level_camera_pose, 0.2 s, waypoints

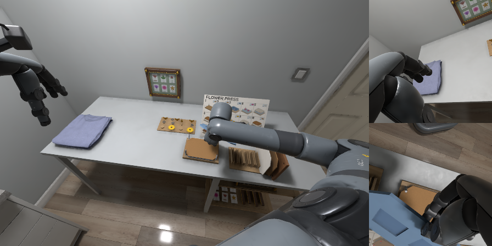R 161 525 464, 31 62 72, -41 77 -49, 0, tips 16 39 123, 24 55 124, 6 54 125, -13 42 56. L -317 196 272, 0 100 0, 37 0 -93, 96, tips 17 13 122, 29 -106 123, 6 -107 125, -18 -107 121. Base. Head -22 43. Camera 773, 0 69 73, 100 0 0
R540631366531562572459577451000t500500500i500500500m500500500r500500500 L421549318500600500537500407096t500500500i500500500m500500500r500500500 B500500500 E500500

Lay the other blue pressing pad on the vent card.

R534637366526555579471583452000t504527487i499487494m500486492 B501500501
